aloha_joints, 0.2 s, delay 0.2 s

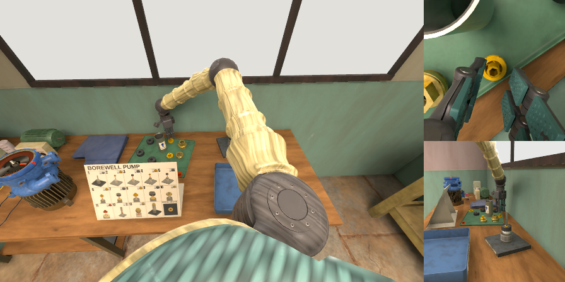R joints 100 51 40 70 115 53 -54, 811 -586 67, -1 0 -100, 88 -47 0, 31. Torso joints 728. Base. Head -55 45. Camera 97 -68 849, 40 -58 -71, -82 -57 0
[1.738, 0.883, 0.691, 1.220, 1.998, 0.931, -0.935, 0.28, 0.728, 0.000, 0.000, 0.000, -0.963, 0.792]

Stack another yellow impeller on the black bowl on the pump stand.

[1.682, 0.866, 0.707, 1.192, 2.001, 0.901, -0.991, 0.24, 0.728, 0.000, 0.000, 0.000, -0.961, 0.792]
